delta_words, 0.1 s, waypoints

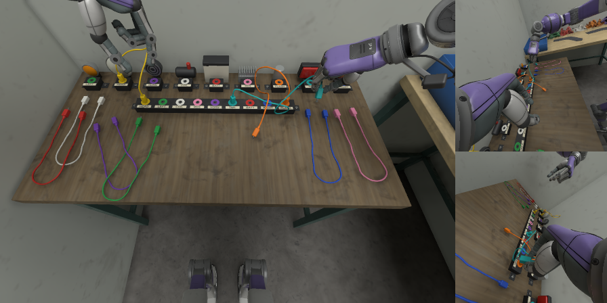R 233 339 360, -4 96 28, -99 -8 11, 2, tips 16 35 124, 16 58 124, 6 45 63, -10 43 56. L -158 217 296, 10 97 -23, -91 0 -41, 14, tips 15 -26 124, 15 -67 126, 6 -44 75, -10 -40 66. Base. Head 0 62. Camera 482, 0 88 47, 100 0 0

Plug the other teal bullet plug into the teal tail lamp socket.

R right 19 up 1 away 34 tipaway 7 ccw 7 tipright 2 close 2t502517494i503484494m500500500r500499500 L right 1 down 1 tipaway 0 open 1t500500500i499500500m500500500r500500500 B500500500
